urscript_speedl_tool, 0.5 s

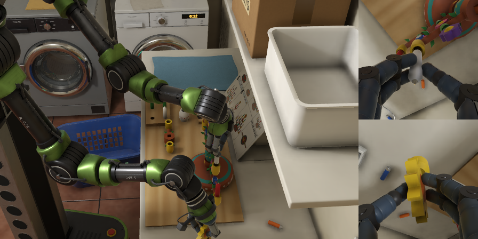R 71 1062 722, 12 99 11, -71 0 71, 11, tips 0 -15 146, 12 12 146, -12 14 146. L 120 966 959, -2 100 -2, 60 3 80, 5, tips 0 12 145, 12 -10 147, -12 -11 147. Base. Camera 1233, 0 66 75, 100 0 0

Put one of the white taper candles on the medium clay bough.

speedl(in_tool([0.000, 0.000, 0.000, 0.00, 0.00, 0.00]), a=5) # right
rq_move(255) # right
set_thumb([0.000, 0.000, 0.000]) # right
set_index([0.000, 0.000, 0.000]) # right
set_middle([0.000, 0.000, 0.000]) # right
speedl(in_tool([0.000, 0.000, 0.019, 0.00, 0.00, 0.00]), a=5) # left
rq_move(255) # left
set_thumb([0.000, 0.000, 0.000]) # left
set_index([0.000, 0.000, 0.000]) # left
set_middle([0.000, 0.000, 0.000]) # left
set_base([0.000, 0.000, 0.000])
